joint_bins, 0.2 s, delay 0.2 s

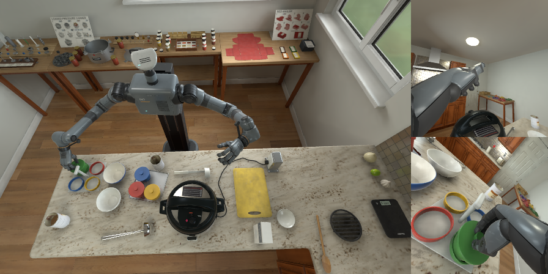R joints -15 47 26 106 58 -69 -13, 451 -557 91, 1 -2 -100, 100 6 1, 15, tips 16 29 123, 25 58 124, 6 63 125, -13 56 121. L joints -2 59 42 105 130 -61 -6, 505 402 441, 31 -86 -41, -75 5 -66, 0, tips 67 -95 80, 27 -81 105, 6 -85 111, -16 -79 106. Torso joints 782. Base. Camera 899 372 1272, -51 -4 -86, -4 100 -1

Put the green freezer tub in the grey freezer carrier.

128 129 129 129 129 126 129 2 128 128 128 128 128 128 128 128 128 128 128 128 128 128 128 128 128 128 128 0 128 128 128 128 128 128 128 128 128 128 128 128 128 128 128 128
